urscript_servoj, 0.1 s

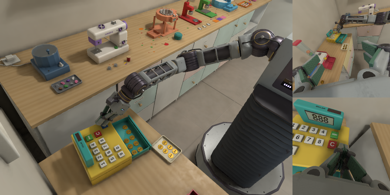R joints 48 46 -30 69 -141 61 23, 803 -535 109, 67 -18 -72, -27 -96 -1, 0. L joints 42 47 -14 136 -93 74 2, 458 81 382, 39 -79 -47, -90 -44 -1, 112. Torso joints 189. Camera 1072 -66 818, -53 -45 -72, -71 70 8
servoj([0.8387, 0.8017, -0.5285, 1.2102, -2.4678, 1.0607, 0.3933]) # right
rq_move(255) # right
servoj([0.7370, 0.8161, -0.2513, 2.3666, -1.6234, 1.2952, 0.0399]) # left
rq_move(0) # left
set_torso([0.189])

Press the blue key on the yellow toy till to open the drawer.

servoj([0.8528, 0.8097, -0.5269, 1.2322, -2.4661, 1.0931, 0.4034]) # right
servoj([0.7372, 0.8163, -0.2506, 2.3675, -1.6231, 1.2954, 0.0405]) # left
